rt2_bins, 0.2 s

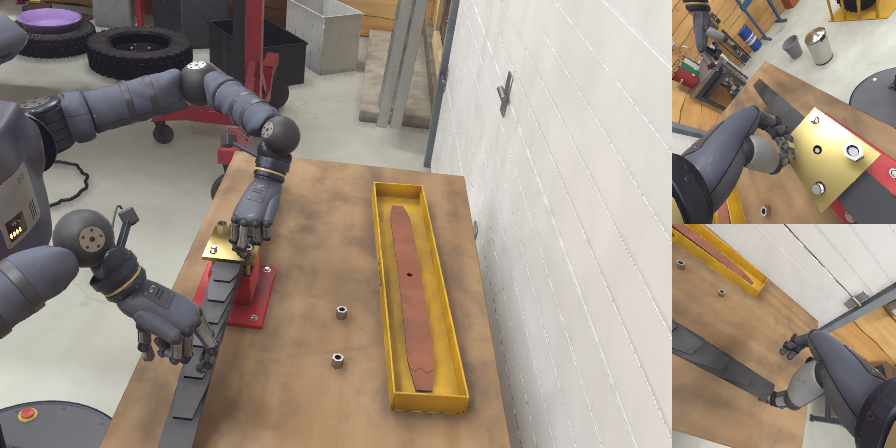R 492 -287 201, 0 0 -100, 100 0 0, 61, tips 15 9 125, 24 85 126, 6 85 126, -10 40 66, -22 39 60. L 519 80 145, 1 0 -100, 26 97 1, 11, tips 16 -35 124, 24 -60 125, 6 -61 125, -10 -43 56, -22 -42 51. Base. Camera 731 -982 892, -4 85 -53, 99 10 8

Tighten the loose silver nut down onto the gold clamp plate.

0 128 128 128 128 128 128 92 128 128 128 128 128 128 128 128 128 128 128 128 128 128 128 128 128 128 128 128 114 254 128 128 128 128 128 128 128 128 128 128 128 128 128 128 128 128 128 128
